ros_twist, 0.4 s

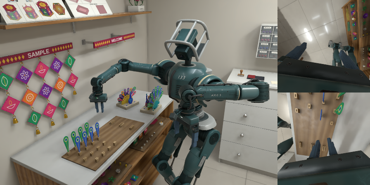R 536 -296 954, -1 1 -100, 84 -55 -1, 24. L 362 408 1081, 0 0 -100, 0 -100 0, 110. Base. Camera 906 1061 1632, -41 -83 -37, -89 46 -3

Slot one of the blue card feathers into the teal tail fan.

right_twist: {linear: {x: 0.000, y: 0.000, z: 0.000}, angular: {x: 0.00, y: 0.00, z: 0.00}}
right_gripper: {position: 0.024}
left_twist: {linear: {x: 0.000, y: 0.000, z: 0.000}, angular: {x: 0.00, y: 0.00, z: 0.00}}
left_gripper: {position: 0.110}
cmd_vel: {linear: {x: 0.017, y: -0.005}, angular: {z: 0.061}}
